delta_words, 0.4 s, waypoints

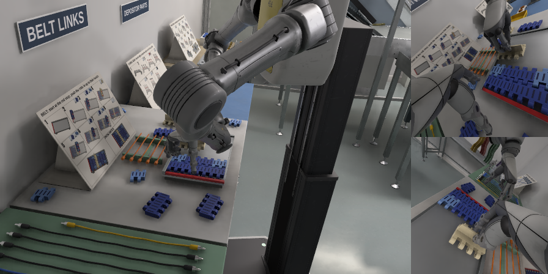R -14 635 1144, 0 100 1, -18 1 -98, 1, tips 17 40 134, 26 56 135, 7 57 135, -11 47 60. L -37 613 941, 0 100 -1, 71 0 -71, 104, tips 9 10 133, 26 -112 135, 6 -113 136, -11 -44 71. Base. Camera 729, 3 48 87, 100 -6 0

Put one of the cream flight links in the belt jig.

R left 1 down 8 near 3 tipaway 0 close 1t501511497i498495498m499496498r500500500 L right 0 close 1t500500500i500500500m500500500r500500500 B500500500
